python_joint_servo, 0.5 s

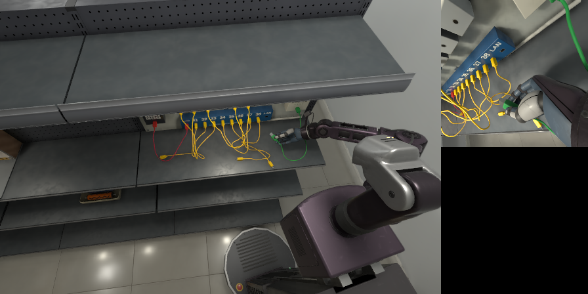R joints 57 63 -84 108 94 -26 102, 471 -109 1171, 5 98 -19, 56 -18 -81, 8, tips 13 30 104, 18 50 105, 3 50 106, -11 44 102, -23 46 92. Torso joints 940. Base. Camera 33 276 2001, 48 -14 -87, -29 -96 -1
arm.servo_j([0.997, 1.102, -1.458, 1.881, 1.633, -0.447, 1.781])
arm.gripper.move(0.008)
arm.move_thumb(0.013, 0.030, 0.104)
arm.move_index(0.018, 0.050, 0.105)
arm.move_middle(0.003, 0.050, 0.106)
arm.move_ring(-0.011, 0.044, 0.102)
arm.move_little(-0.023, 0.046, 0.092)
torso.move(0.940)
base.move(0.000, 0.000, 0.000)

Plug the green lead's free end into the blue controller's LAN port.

arm.servo_j([0.964, 1.010, -1.454, 1.752, 1.570, -0.365, 2.284])
arm.gripper.move(0.000)
arm.move_thumb(0.015, 0.049, 0.097)
arm.move_index(0.017, 0.038, 0.101)
arm.move_middle(0.004, 0.042, 0.103)
